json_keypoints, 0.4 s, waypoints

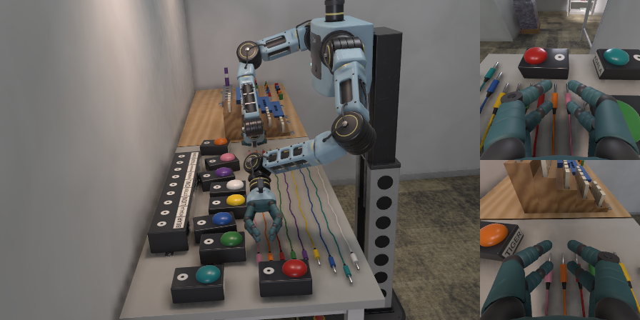R 347 -227 71, 0 -85 -53, -100 0 0, 21, tips 19 -19 131, 19 19 131, -19 19 131, -19 -19 131. L 349 523 71, 0 85 -53, 100 0 0, 21, tips 19 19 131, 19 -19 131, -19 -19 131, -19 19 131. Base. Camera 374 1531 705, 2 -92 -38, -100 1 -8
{"right": {"points": [347.4, -125.4, 134.6, 367.7, -227.2, 71.1, 326.5, -227.1, 71.1], "thumb": [18.6, -18.8, 131.0], "index": [18.6, 18.6, 130.7], "middle": [-18.6, 18.6, 130.7], "ring": [-18.6, -18.7, 130.7]}, "left": {"points": [349.0, 421.4, 135.1, 369.5, 523.0, 71.0, 328.0, 522.9, 71.1], "thumb": [18.6, 18.6, 130.9], "index": [18.6, -19.0, 131.0], "middle": [-18.6, -19.0, 131.0], "ring": [-18.6, 18.6, 130.9]}, "base": [0.0, 0.0, 0.000]}

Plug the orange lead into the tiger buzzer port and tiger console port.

{"right": {"points": [341.6, -116.3, 110.7, 358.9, -218.1, 47.1, 323.8, -218.0, 47.1], "thumb": [18.6, -17.4, 131.0], "index": [18.6, 16.4, 130.7], "middle": [-18.6, 16.4, 130.7], "ring": [-18.6, -16.4, 130.7]}, "left": {"points": [339.9, 432.1, 111.6, 357.0, 533.6, 47.4, 322.0, 533.5, 47.5], "thumb": [18.6, 17.3, 130.7], "index": [18.6, -16.7, 130.9], "middle": [-18.6, -16.7, 130.9], "ring": [-18.6, 16.3, 130.8]}, "base": [-0.2, 0.1, 0.000]}
